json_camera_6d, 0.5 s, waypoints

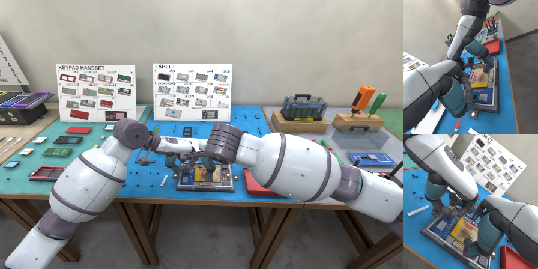R 16 127 681, -2 79 61, -9 -61 78, 36, tips 23 19 142, 23 97 143, 8 54 93. L -59 129 691, 16 77 62, -87 41 -28, 0, tips 24 -49 133, 28 -65 136, 9 -54 86. Base. Camera 555, 0 -80 -60
{"right": {"position": [0.016, 0.127, 0.681], "rotation": [-0.996, 0.038, -0.086, -0.091, -0.614, 0.784], "gripper": 0.036, "thumb": [0.023, 0.019, 0.142], "index": [0.023, 0.097, 0.143], "middle": [0.008, 0.054, 0.093]}, "left": {"position": [-0.059, 0.129, 0.691], "rotation": [0.471, 0.493, -0.732, -0.867, 0.412, -0.280], "gripper": 0.000, "thumb": [0.024, -0.049, 0.133], "index": [0.028, -0.065, 0.136], "middle": [0.009, -0.054, 0.086]}, "base": [0.000, 0.000, 0.000]}

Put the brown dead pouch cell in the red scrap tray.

{"right": {"position": [0.013, 0.135, 0.686], "rotation": [-0.997, -0.042, 0.072, 0.083, -0.597, 0.798], "gripper": 0.037, "thumb": [0.023, 0.019, 0.142], "index": [0.023, 0.097, 0.144], "middle": [0.008, 0.054, 0.093]}, "left": {"position": [-0.059, 0.147, 0.705], "rotation": [0.470, 0.489, -0.735, -0.867, 0.413, -0.279], "gripper": 0.000, "thumb": [0.024, -0.050, 0.132], "index": [0.028, -0.064, 0.135], "middle": [0.009, -0.054, 0.086]}, "base": [0.000, 0.000, 0.000]}
